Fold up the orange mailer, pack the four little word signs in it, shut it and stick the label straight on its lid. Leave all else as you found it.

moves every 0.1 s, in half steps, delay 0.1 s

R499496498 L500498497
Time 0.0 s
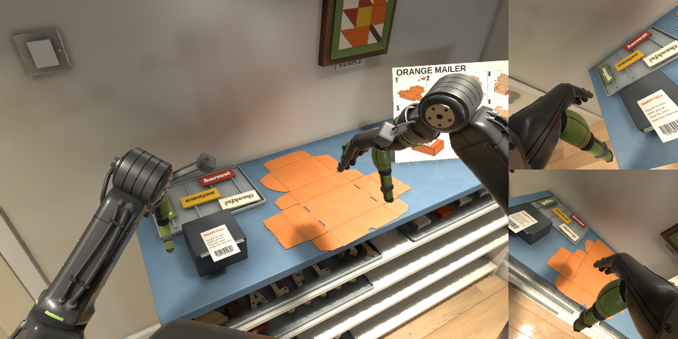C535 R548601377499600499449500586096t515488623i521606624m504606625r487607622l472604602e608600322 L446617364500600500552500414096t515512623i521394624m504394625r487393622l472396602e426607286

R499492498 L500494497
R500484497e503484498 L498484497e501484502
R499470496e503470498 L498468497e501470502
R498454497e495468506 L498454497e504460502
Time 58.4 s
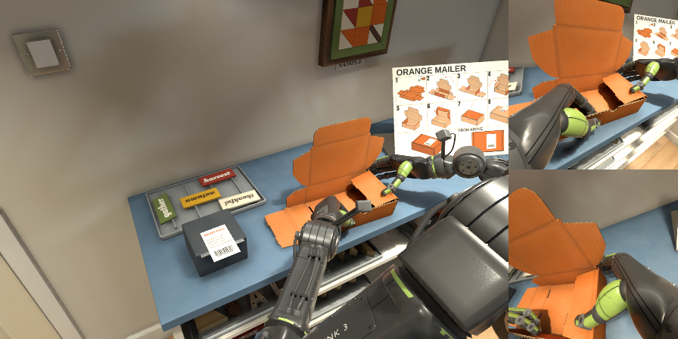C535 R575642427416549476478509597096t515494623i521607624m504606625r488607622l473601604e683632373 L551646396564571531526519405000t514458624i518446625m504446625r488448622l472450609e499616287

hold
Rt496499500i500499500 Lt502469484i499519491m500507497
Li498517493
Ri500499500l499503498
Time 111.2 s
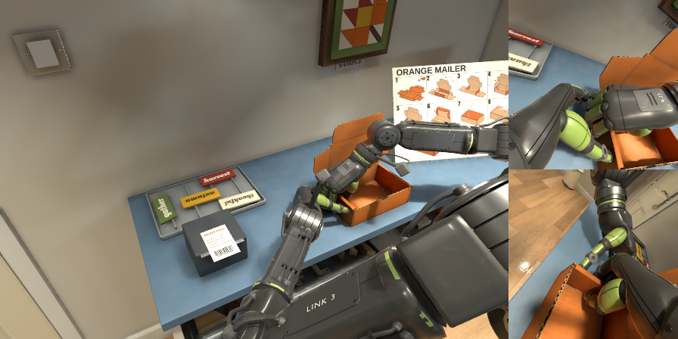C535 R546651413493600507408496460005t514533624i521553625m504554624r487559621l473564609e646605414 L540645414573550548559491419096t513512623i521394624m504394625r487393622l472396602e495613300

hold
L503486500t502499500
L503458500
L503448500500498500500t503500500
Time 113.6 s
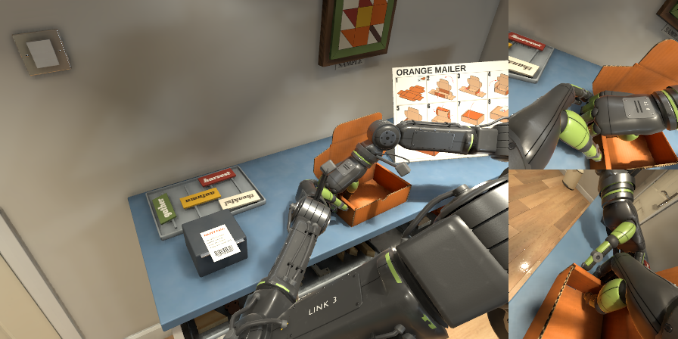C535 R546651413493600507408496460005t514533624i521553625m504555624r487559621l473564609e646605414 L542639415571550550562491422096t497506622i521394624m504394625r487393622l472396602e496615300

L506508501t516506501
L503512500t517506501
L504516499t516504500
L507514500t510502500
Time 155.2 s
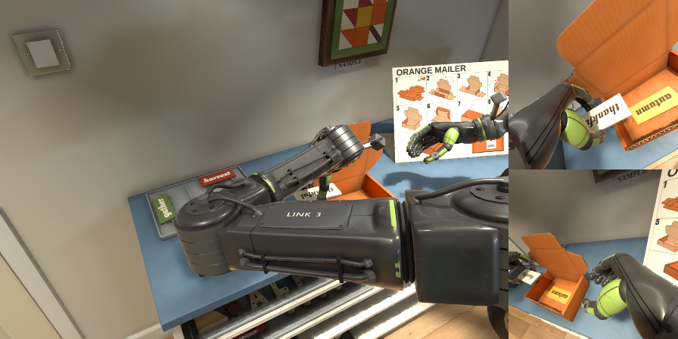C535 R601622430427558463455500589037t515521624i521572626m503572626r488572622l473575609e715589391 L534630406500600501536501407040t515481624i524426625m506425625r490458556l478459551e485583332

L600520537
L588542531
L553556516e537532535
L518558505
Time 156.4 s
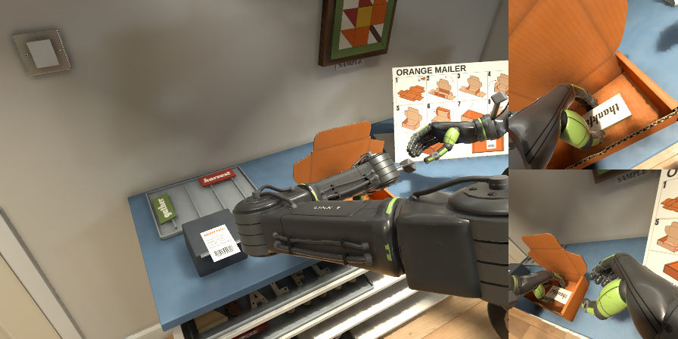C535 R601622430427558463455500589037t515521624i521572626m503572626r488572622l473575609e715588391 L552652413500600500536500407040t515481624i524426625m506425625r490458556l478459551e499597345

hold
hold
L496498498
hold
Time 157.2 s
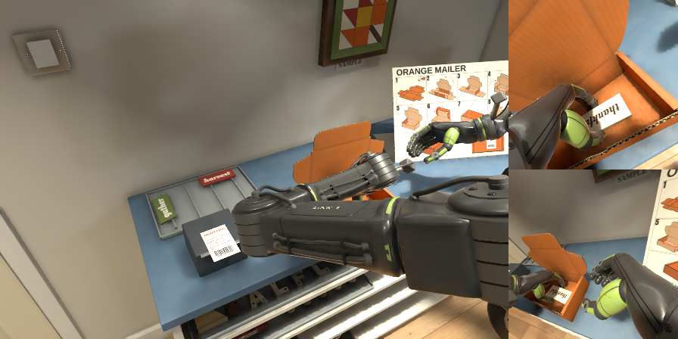C535 R601622430427557463455500589037t515521624i521572626m503572626r488572622l473575609e715589391 L552652413500600500536500407040t515481624i524426625m506425625r490458556l478459551e499597344

Lt500502500i500498500m500498500
Lt500504500i500496500m500496500
Lt500506500i500494500m500494500r500501502l500501501
Lr501503503l501503503
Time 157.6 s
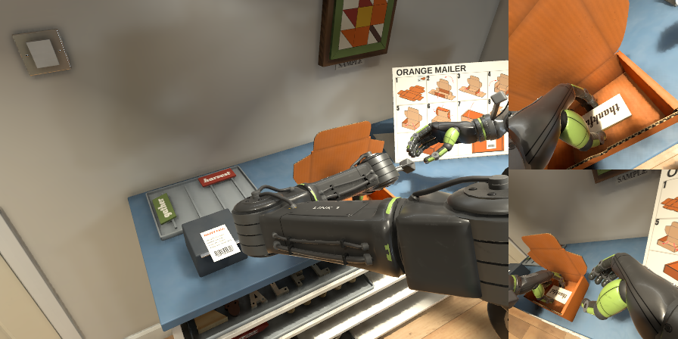C535 R601622430427557463455500589037t515521624i521572626m503572626r488572622l473575609e715589391 L552652413500600500536500407049t515485624i524421626m506421625r490458556l478459551e499597344

Lt500502500r500501506l501502505
Lr500501504
Lr500500503
Lr500500502l500500502
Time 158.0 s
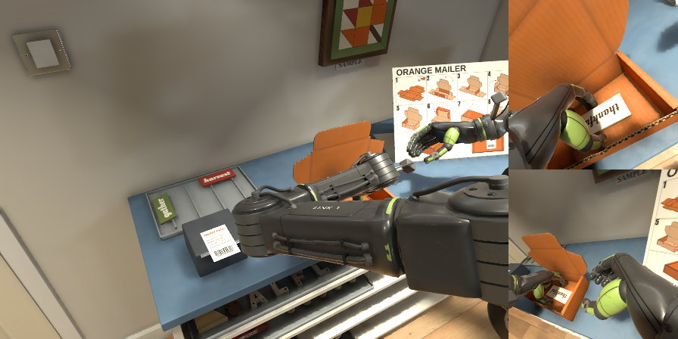C535 R601622430427557463455500589037t515521624i521572626m503572626r488572622l473575609e715589391 L552652413500600500536500407053t515487624i524419626m506419625r490460562l479461556e499597344

L499492498r500500502
L499478498r500500502l500500502
L499446498r500500502e490472510
L498406497r500500502l501500502e486454515
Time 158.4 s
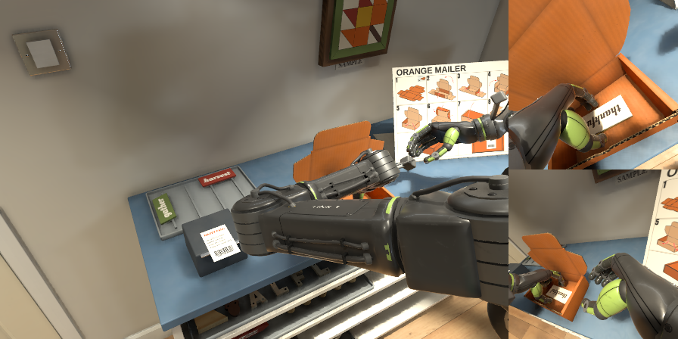C535 R601622430427557463455500589037t515521624i521572626m503572626r488572622l473575609e715589391 L552646413500600500536500407054t515487624i524419626m506418625r490460564l478461558e498594345

L497408495m500501500e488454514
L498450497
hold
hold
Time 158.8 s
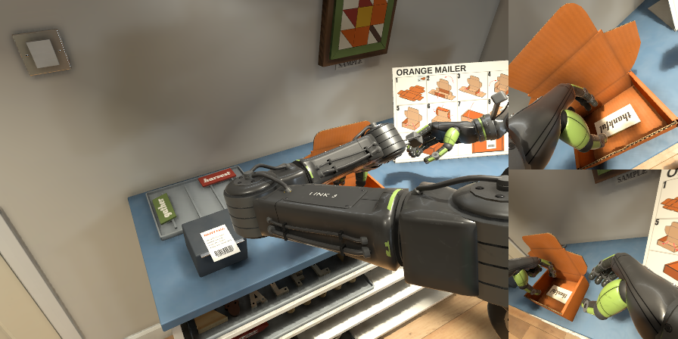C535 R601622430427557463455500589037t515521624i521572626m503572626r488572622l473575609e715588391 L552634413500600500536500407053t515487624i524419626m506419625r490460566l479461559e496588347

L500498497
R501498494 L501498494 B501500500
R504498488 L503498490 B504500500
R506498484 L504498485 B507500500
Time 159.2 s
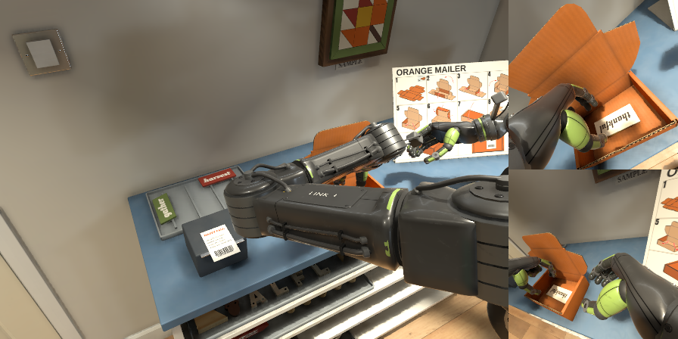C535 R601622429427557463455500589037t515521624i521572626m503572626r488572622l473575609e716588392 L552634412500600500536500407053t515487624i524419626m506419625r490460566l479461559e496588348

R506498484 L507500483 B510500500
R508498480 L509500479 B512500500
R509498474 L510500476 B514500500
R510498473 L510498473 B514500500
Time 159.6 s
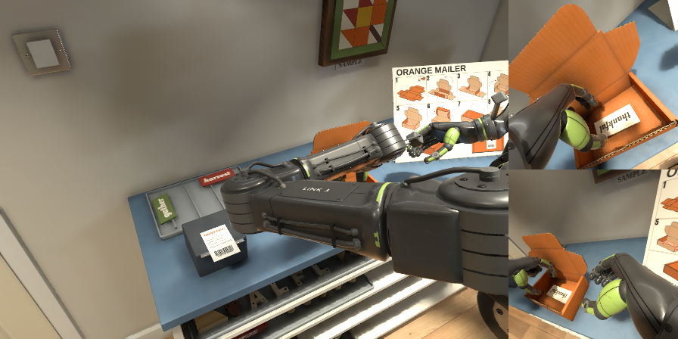C535 R601622430427558463455500589037t515521624i521572626m503572626r488572622l473575609e716584394 L552634413500600500536500407053t515487624i524419626m506419625r490460566l479461559e494590351

R511498470 L511498470 B515500500
R511498470 L511498470 B514500500
R510498473 L510498473 B514500500
R508498477 L508498477 B512500500
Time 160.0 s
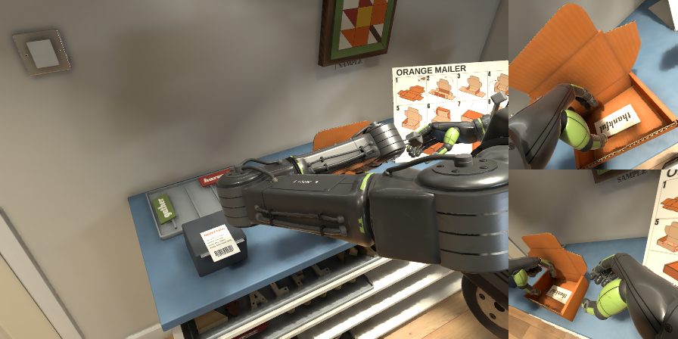C535 R601622430427558463455500589037t515521624i521572626m503572626r488572622l473575609e716578398 L552634413500600501536501407053t515487624i524419626m506419625r490460566l479461559e491591356

R506498481 L508498480 B510500500
R505498482 L506498484 B508500500
R504498488 L505498489 B505500500
R501498492
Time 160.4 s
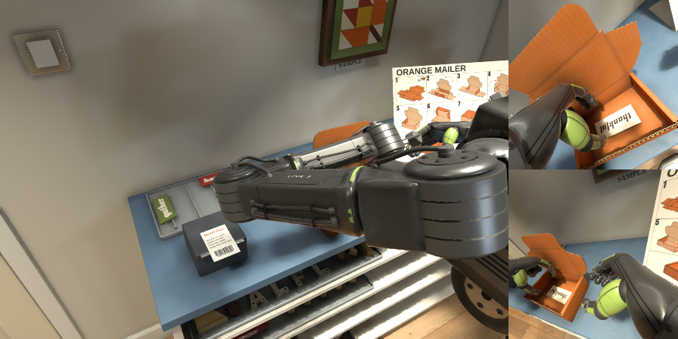C535 R601622430427558463455500589037t515521624i521572626m503572626r488572622l473575609e716575400 L551634413500600500537500407053t515487624i524419626m506419625r490460566l479461559e490592359

hold
L499498496
R499498498
hold
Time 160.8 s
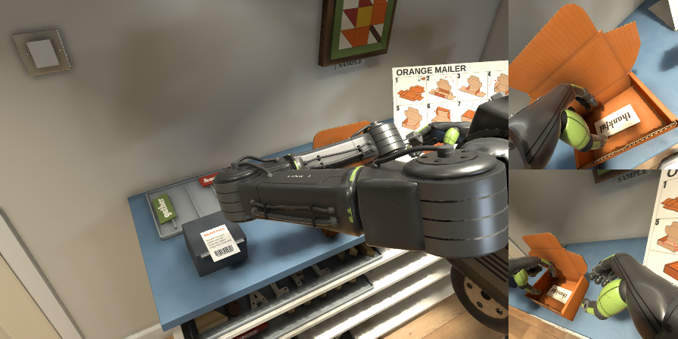C535 R601622430427557463455500589037t515521624i521572626m503572626r488572622l473575609e716575400 L552634413500600500536500407053t515487624i524419626m506419625r490460566l479461559e490592359

hold
hold
hold
L456482479
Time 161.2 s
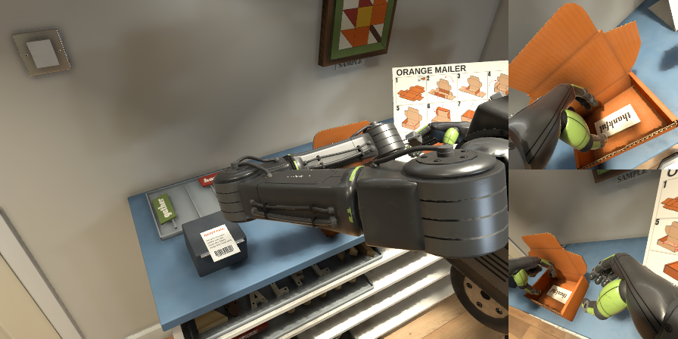C535 R601622430427557463455500589037t515521624i521572626m503572626r488572622l473575609e716575400 L551634413500600500536500407053t515487624i524419626m506419625r490460566l479461559e490592359

L412470462
L389474453
L388488452e435452377
L389496453
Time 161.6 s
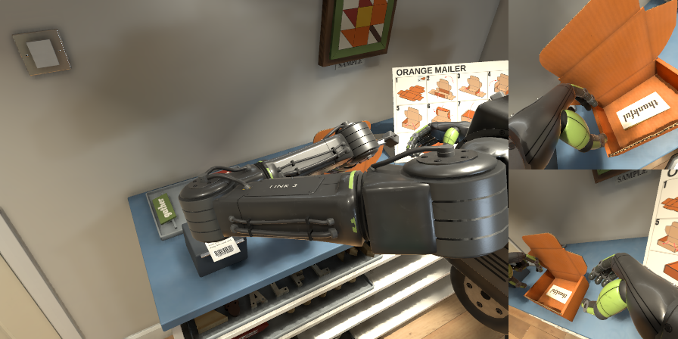C535 R601622430427557463455500589037t515521624i521572626m503572626r488572622l473575609e716575400 L530630404500600501536501407053t515487624i524419626m506419625r490460566l479461559e476584337

L392498461499500498500
L397500497
L405500535500496500500
L411502565500494500500
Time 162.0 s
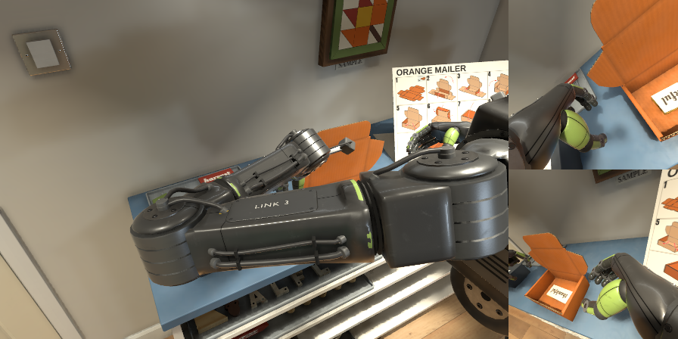C535 R601622429427558463455500589037t515521624i521572626m503572626r488572622l473575609e716575400 L508630403500600500537500407053t515487624i524419626m506419625r490460566l479461559e471577319

L416504581500494500500
L416502586501494502500e504500544
L418502585501494502500e506498550
L418502585503494500500e509502555
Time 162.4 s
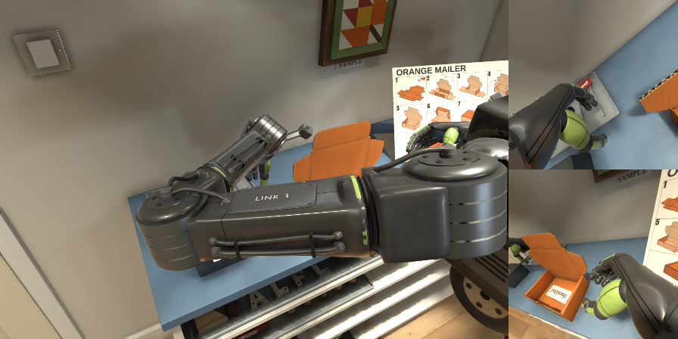C535 R601622430427558463455500589037t515521624i521572626m503572626r488572622l473575609e716575400 L490631421500600499541499409053t515487624i524419626m506419625r490460566l479461559e472577328

L418502585503492500500e514506561
L418502585501492502500e518504568
L418502585501494502500e524502579
L417502588502494503500
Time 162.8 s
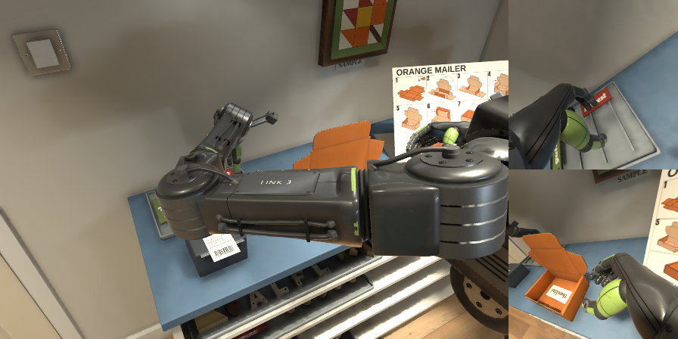C535 R601622430427558463455500589037t515521624i521572626m503572626r488572622l473575609e716575400 L472632440501600500545499411053t515487624i524419626m506419625r490460566l479461559e476577342

L424502580502494503500
L454500549
L486498515501498502500
hold
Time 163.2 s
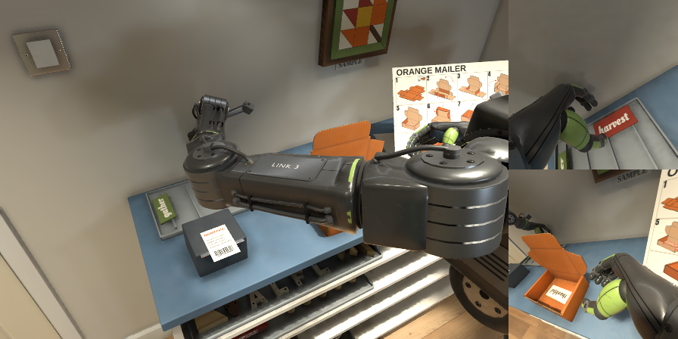C535 R601622430427557463455500589037t515521624i521572626m503572626r488572622l473575609e716575400 L461633451500600500548500412052t515487624i524419626m506420625r490460566l479461559e481578354

L500498497
L502506499
L503528500500502500500
L503552500
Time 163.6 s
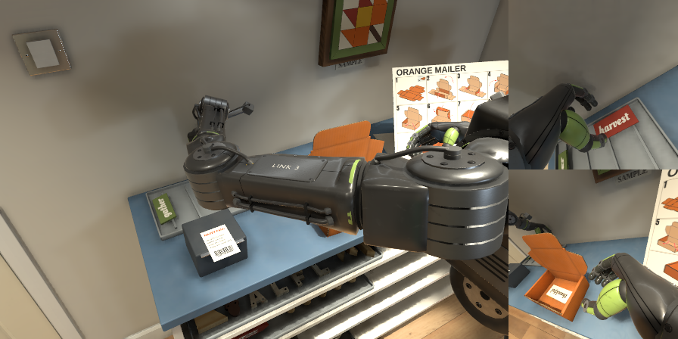C535 R601622430427558463455500589037t515521624i521572626m503572626r488572622l473575609e716575400 L461634451500600500548500412053t515487624i524419626m506420625r490460566l479461559e481578354

L502564499500502500500
L500562497m500499500
L502544499
L499524498
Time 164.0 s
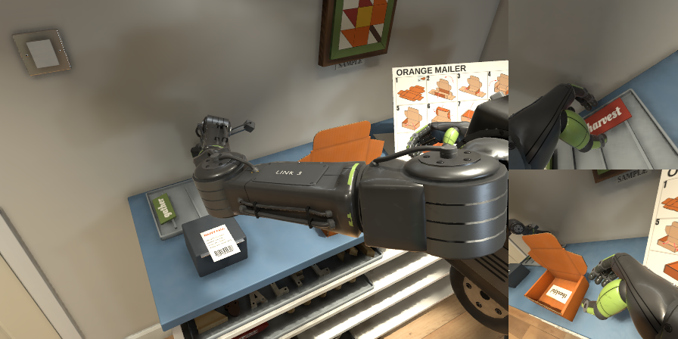C535 R601622430427558463455500589037t515521624i521572626m503572626r488572622l473575609e716575400 L462648451500600500547500412053t515487624i524419626m506420625r490460566l479461559e484585355

L500510497
hold
L503504490
L507504485
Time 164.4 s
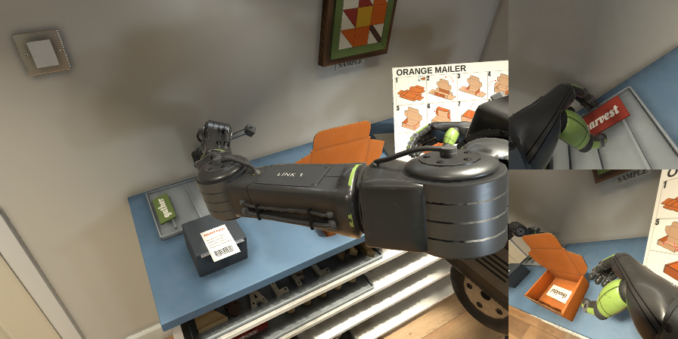C535 R601622430427557463455500589037t515521624i521572626m503572626r488572622l473575609e716575400 L462649451500600501547501412053t515487624i524419626m506419625r490460566l479461559e484586355

L511504480e488494484
L511506478
L508508477
L508508480i500503500
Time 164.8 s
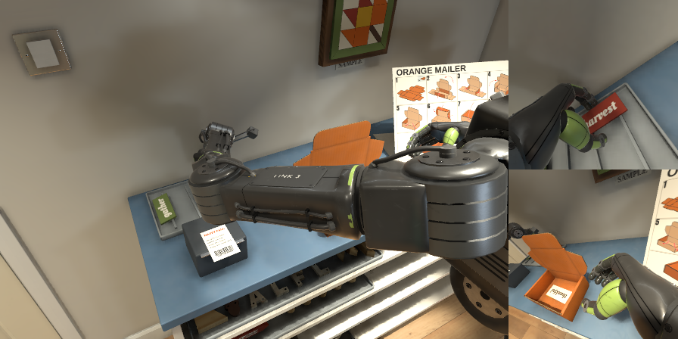C535 R601622430427557463455500589037t515521624i521572626m503572626r488572622l473575609e716575400 L464650447500600500547501412054t515487624i524418626m506419625r490460566l479461559e482585351

L504504492
L500506500
hold
hold
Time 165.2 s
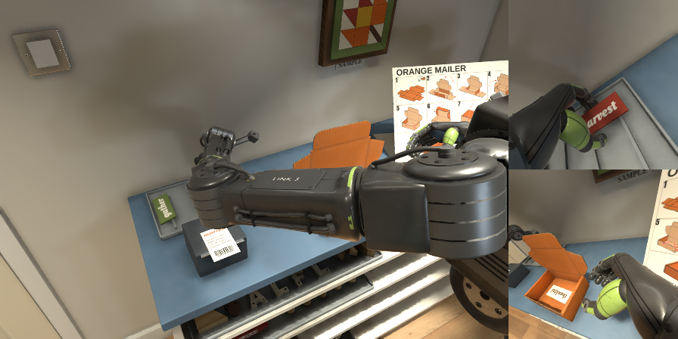C535 R601622430427557463455500589037t515521624i521572626m503572626r488572622l473575609e716575400 L464651447500600500547500412053t515487624i524420626m506419625r490460566l479461559e482586351

L500500497
hold
Lt500494500i500506500m500506500
Lt500488500i500512500m500512500
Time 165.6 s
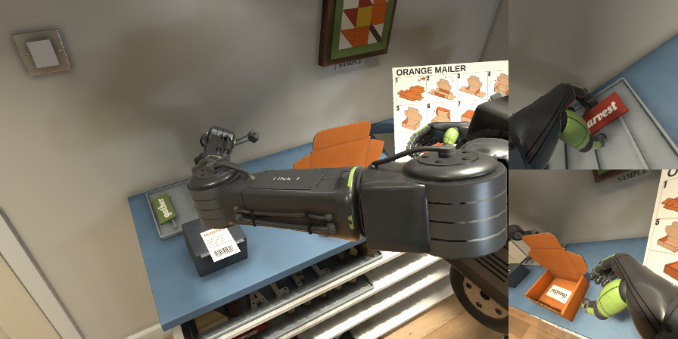C535 R601622430427558463455500589037t515521624i521572626m503572626r488572622l473575609e716575400 L464651447500600500547500412051t515486624i524421626m506420625r490460566l479461559e482586351

L500500500i500512500m500512500
Lt500498500i500502500m500501500
Lt501493499i499503499m500501499
Lt501486497i499505498m500503498r500500497l500500498
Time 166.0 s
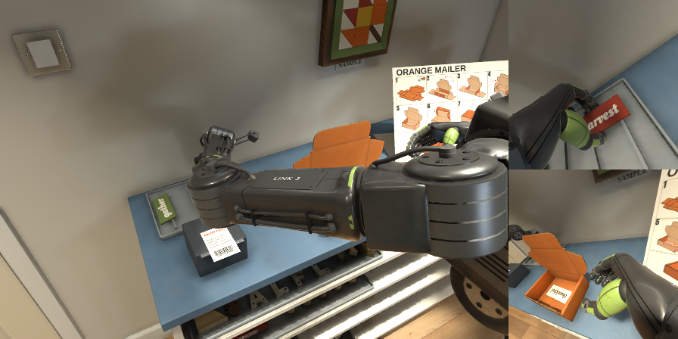C535 R601622430427557463455500589037t515521624i521572626m503572626r488572622l473575609e716575400 L464651447500600500547500412042t515484625i524427626m506426625r490460566l479461559e482586351

Lt502481496i499508498m500507498
L499500498i499509498r500500497l501500497
Lt502482497i499511498m500509498r500500497l501499497
Lr500500497
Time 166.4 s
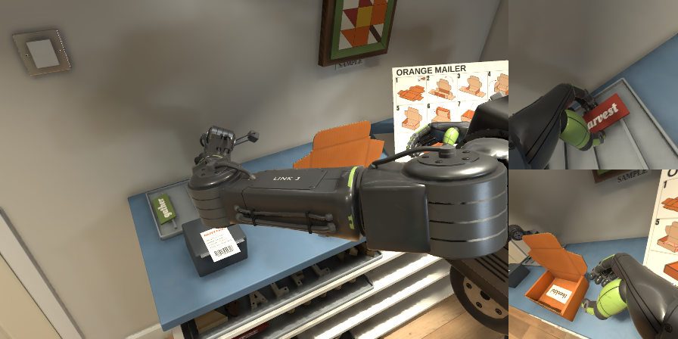C535 R601622430427557463455500589037t515521624i521572626m503572626r488572622l473575609e716575400 L464651447500600500547500412040t515481624i524426625m506427625r490460562l479461556e482586351

Lr500500497l500500498
L500498497i499510498r500500497l500500498
L500488497
L500472497t501482496r500499498l500499498
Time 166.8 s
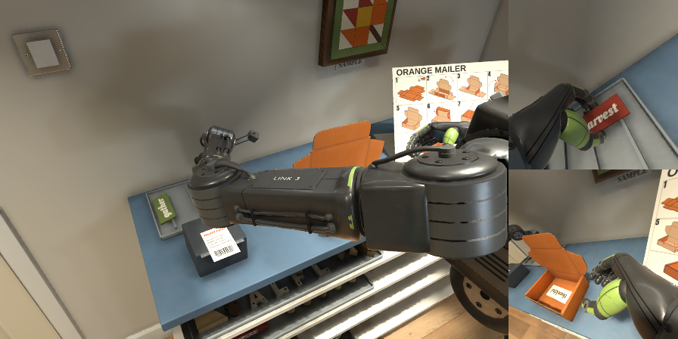C535 R601622430427557463455500589037t515521624i521572626m503572626r488572622l473575609e716575400 L464651447500600500547500412040t515482624i524427625m507427625r490460559l479460553e482586351

L500434497
L509410489500502500500
L538430461500504500500r500499499l500499499
L567468431500504500500e470482436
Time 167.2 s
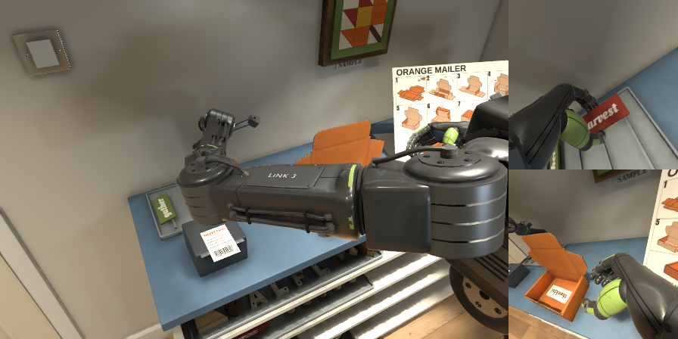C535 R601622430427557463455500589037t515521624i521572626m503572626r488572622l473575609e716575400 L467636444500600501546501411040t515482624i524427625m507427625r490459557l479459552e477580345

L581486416499506498500
L585488416499506498500r499499499l500499499
L585490416499506498500
L585490416499506498500
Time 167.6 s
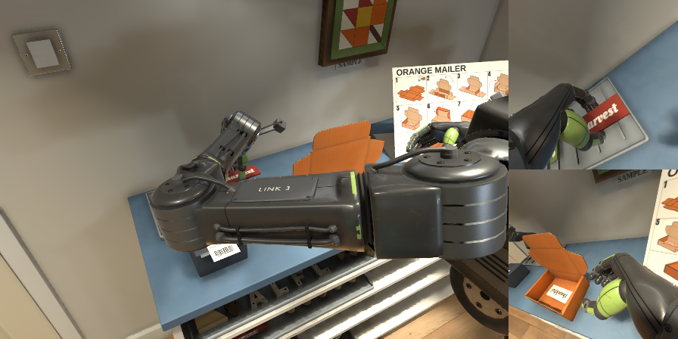C535 R601622430427557463455500589037t515521624i521572626m503572626r488572622l473575609e716575400 L485633426499600501542501409040t515482624i524427625m507427625r490458556l478458551e472578330

L585490416499508498500
L585490416497508500500e493488459
L585490416497506500500
L585488423499506498500
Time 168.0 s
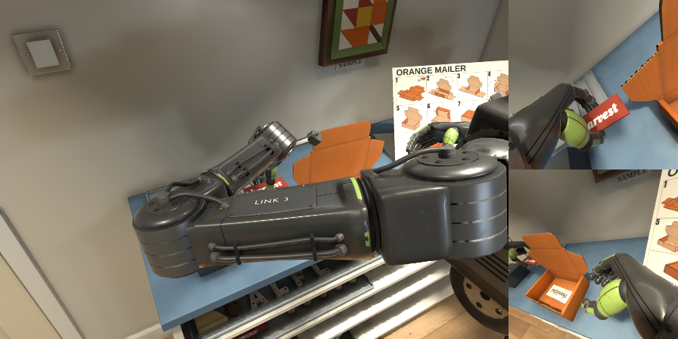C535 R601622430427557463455500589037t515521624i521572626m503572626r488572622l473575609e716575400 L503631408499600501538501407040t515482624i524427625m507427625r490458556l478458551e471577320

L590492447
L598494475497504500500
L603498508
L607500530e534538618
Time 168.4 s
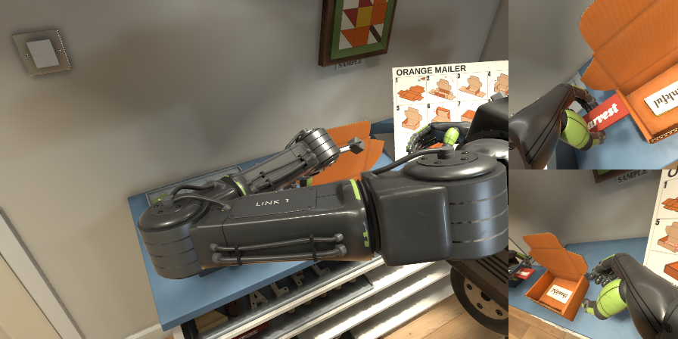C535 R601622430427558463455500589037t515521624i521572626m503572626r488572622l473575609e716575400 L523630402499600501535501406040t515482624i524427625m507427625r490458556l478458551e473582329

L609500541e548536628
L608502542e559532622
L601520536e566538605
L588540531e565542579
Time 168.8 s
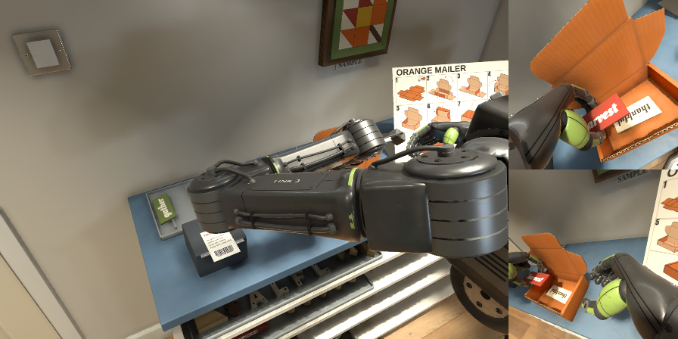C535 R601622430427558463455500589037t515521624i521572626m503572626r488572622l473575609e716575400 L546632411500600500535500406040t515482624i524427625m507427625r490458556l478458551e485589355

L552552515e543538536
L517552503e516528501
L499554498e505524487
L496552498e502522486
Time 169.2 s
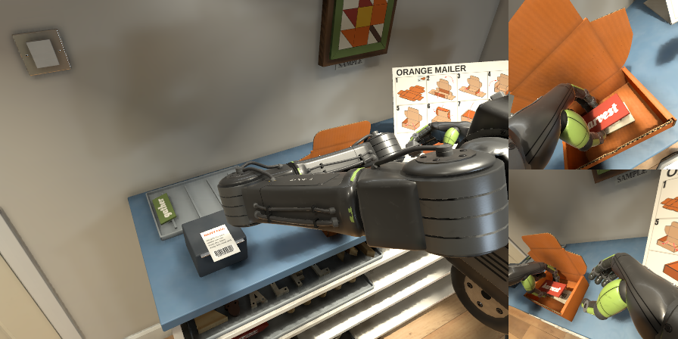C535 R601622430427557463455500589037t515521624i521572626m503572626r488572622l473575609e716575400 L553644414500600500535500406040t515482624i524427625m507427625r490458556l478458551e492596358

L498542497
L499526498
L500512497
hold
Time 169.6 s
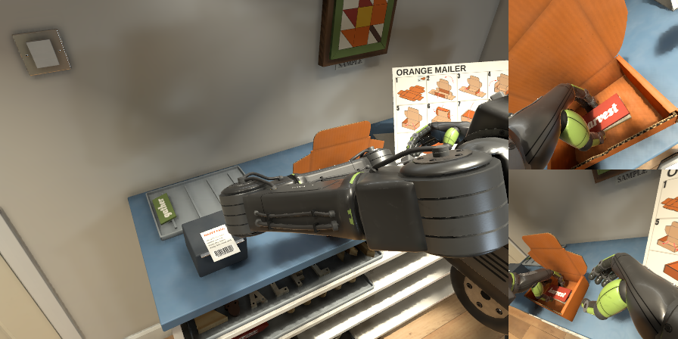C535 R601622430427557463455500589037t515521624i521572626m503572626r488572622l473575609e716575400 L553650413500600500535500406040t515482624i524427625m507427625r490458556l478458551e492599357

hold
hold
Lt501491499i499505500m500504499
Lt500499500i500501500m500501500
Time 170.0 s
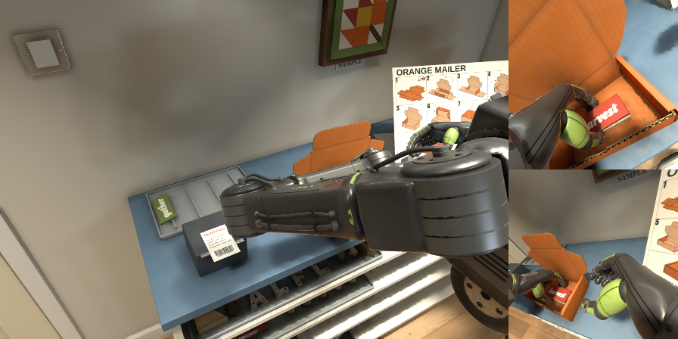C535 R601622430427557463455500589037t515521624i521572626m503572626r488572622l473575609e716575400 L553650413500600500535500406040t515482624i524426626m507427625r490458556l478458551e492599357

Lt500502500i500498500m500498500
Lt500504500i500496500m500496500
Lt500505500i500493500m500493500r500501502l500501501
Lr501503503l501503503
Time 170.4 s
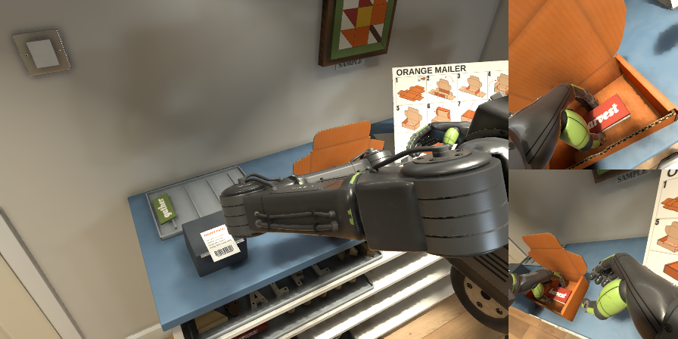C535 R601622430427557463455500589037t515521624i521572626m503572626r488572622l473575609e716575400 L553650413500600500535500406049t515486624i524422626m507422625r490458556l478458551e492599356

Lt500502500r500501506l501502505
Lr500500504
Lt500499500r500501503l500500502
Li499500500r500500502l500500502
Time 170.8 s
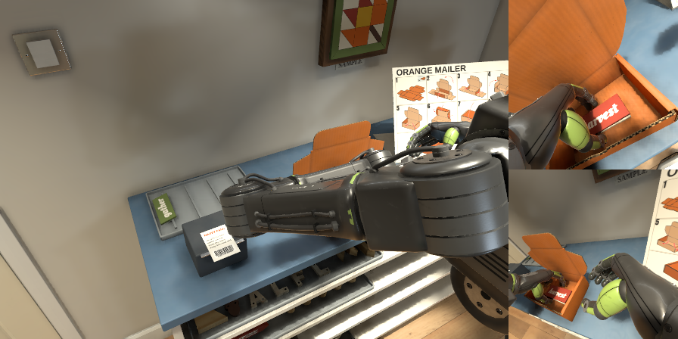C535 R601622430427557463455500589037t515521624i521572626m503572626r488572622l473575609e716575400 L553650413500600500535500406054t515488624i524419626m507419625r490460562l478460556e492599356

L499490498r500500502
L499478498r500500502l500500502
L496450498r500500502l500500502
L495414496r500500502e487460516
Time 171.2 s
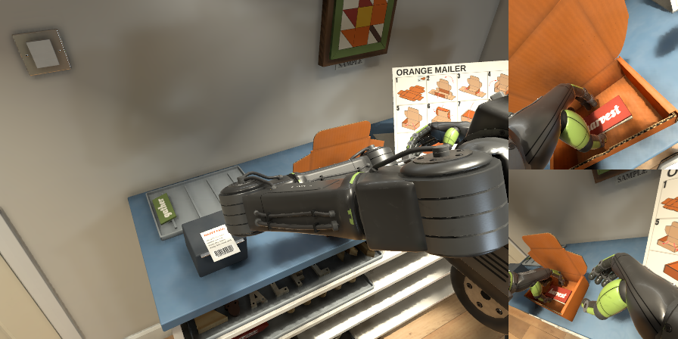C535 R601622430427557463455500589037t515521624i521572626m503572626r488572622l473575609e716575400 L552645413500600500535500406053t515487624i523419626m507419625r490460565l478460558e491597357

L471408486
L429430472
L398458459l501501501
L385474454e428452380
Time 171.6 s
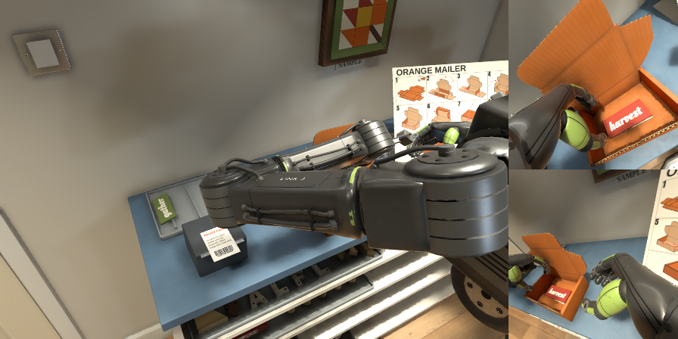C535 R601622430427557463455500589037t515521624i521572626m503572626r488572622l473575609e716575400 L539630409500600500535500406053t515487624i523419626m507419625r490460566l478461559e481587348

L385484454e441450371
L386488456e457454366
L387490472499498498500e473458382
L385494500500494500500e486464417
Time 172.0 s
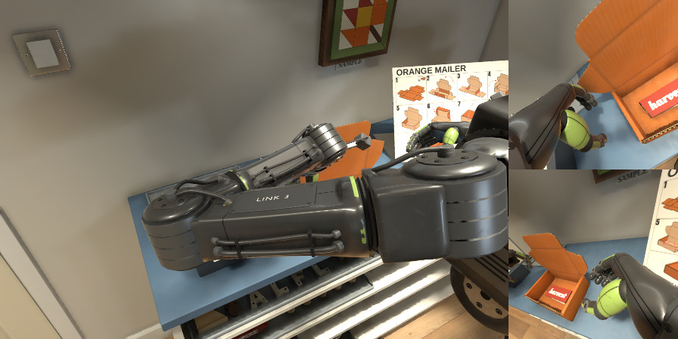C535 R601622430427557463455500589037t515521624i521572626m503572626r488572622l473575609e716575400 L514628400500600500535500406053t515487624i523419626m507419625r490460566l479461560e471577320

L385496525502492499500
L386498539500492500500
L385496545500490500500
L385496545501490502500
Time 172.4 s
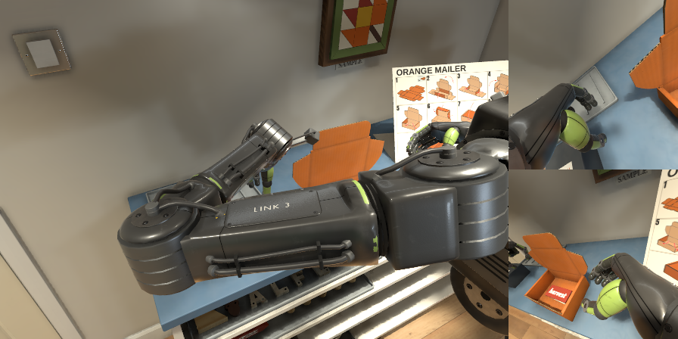C535 R601622430427558463455500589037t515521624i521572626m503572626r488572622l473575609e716575400 L493627406500600500540499408053t515487624i523419626m507419625r490460566l479461560e470574314

L385496545501490502500
L385496545501490502500
L386502536503492500500
L385512520e500496517
